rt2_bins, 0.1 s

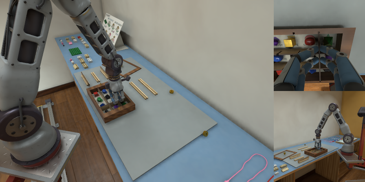R 652 -224 818, -1 0 -100, -73 -69 1, 1, tips 18 -8 146, 18 8 146, -18 8 147, -18 -8 147. Base. Camera 53 -458 1402, 76 15 -63, 19 -98 0

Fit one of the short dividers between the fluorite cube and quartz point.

0 128 128 129 128 128 128 255 128 128 128 128 128 128 128 128 128 128 128 128 128 128 128
